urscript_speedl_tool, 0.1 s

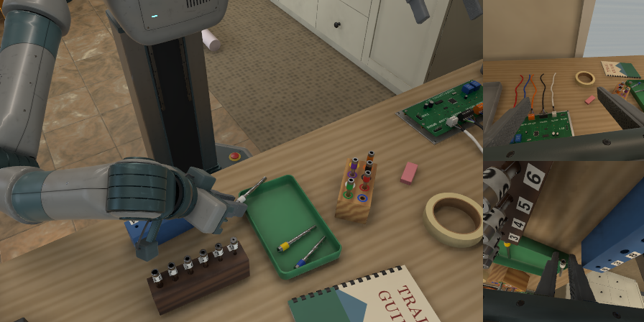R -42 614 480, 42 77 48, -75 -1 67, 19. L 376 415 771, 23 54 -81, -90 -19 -39, 128. Camera 650, -3 72 69, 100 4 0

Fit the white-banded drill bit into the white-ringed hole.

speedl(in_tool([0.000, 0.000, 0.000, 0.00, 0.00, 0.00]), a=5) # right
rq_move(255) # right
speedl(in_tool([0.000, 0.000, 0.000, 0.00, 0.00, 0.00]), a=5) # left
rq_move(0) # left
